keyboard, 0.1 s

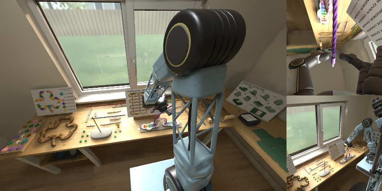R 224 613 568, 69 62 38, -32 -21 92, 27, tips 0 -26 158, 30 125 157, 0 24 160, -30 125 157. Base. Camera 906, 0 65 76, 100 0 0

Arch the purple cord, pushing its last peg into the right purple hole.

> x3 thumb 0 4 0 middle 0 -2 0
